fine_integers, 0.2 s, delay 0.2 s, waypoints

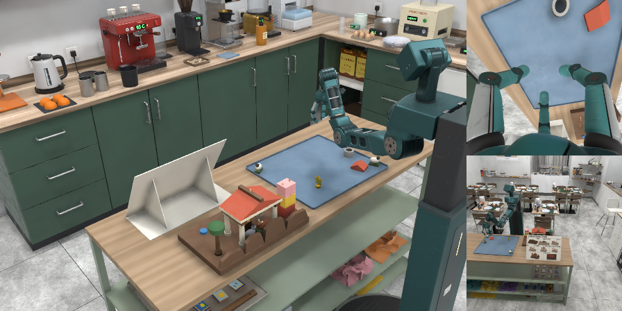R 596 -203 211, 2 0 -100, -67 74 -1, 58, tips 0 -37 153, 32 19 153, -32 19 153. Base. Camera -636 1324 1111, 68 -54 -49, -64 -77 -4
59552,-20273,21098,-11166,29168,-83,5787,0,-3732,15269,3225,1862,15277,-3217,1857,15264,0,0,0

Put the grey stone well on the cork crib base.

53827,-28647,14252,-9531,29870,-39,5734,0,-3729,15274,3267,1902,15289,-3226,1820,15270,2,-1,1
